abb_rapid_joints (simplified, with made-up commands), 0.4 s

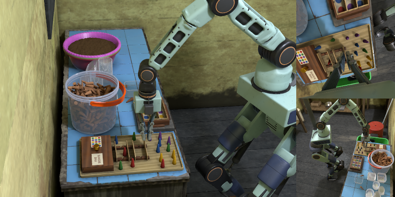R joints 4 45 -17 105 22 34 -102, 493 -139 77, 0 0 -100, -93 37 1, 8. Torso joints 264. Base. Camera 1174 1014 1109, -43 -72 -54, -87 49 3
MoveAbsJ [3.7,44.7,-16.8,104.9,21.6,33.8,-102.4], v10, fine, tool0;
g_MoveTo 8.0;
Set_torso [264.0];
Set_base [0.0,0.0,0.0];

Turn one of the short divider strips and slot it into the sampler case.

MoveAbsJ [1.6,46.6,-16.3,103.3,21.7,33.6,-99.7], v80, fine, tool0;
g_MoveTo 9.0;
Set_base [-0.1,0.1,0.0];
